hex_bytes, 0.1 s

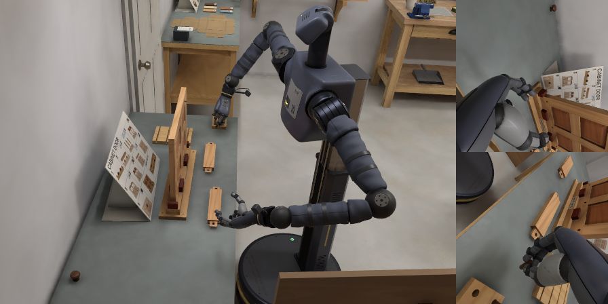R 9 1189 2002, -36 92 16, -2 16 -99, 0, tips 15 41 124, 24 57 126, 6 51 125, -10 42 56, -22 42 51. L 44 1055 1214, -54 -4 84, 58 -74 34, 67, tips 15 -6 124, 24 -88 126, 6 -88 126, -10 -40 66, -22 -39 59. Base. Camera 1268, 3 56 82, 100 -5 0

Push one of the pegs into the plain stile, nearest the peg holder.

79B8DF7F985F6CA769FFF80080C8008008008008008008008008008008008008008008008008008008004DA800800800800800800800800800800800800800800800800800800
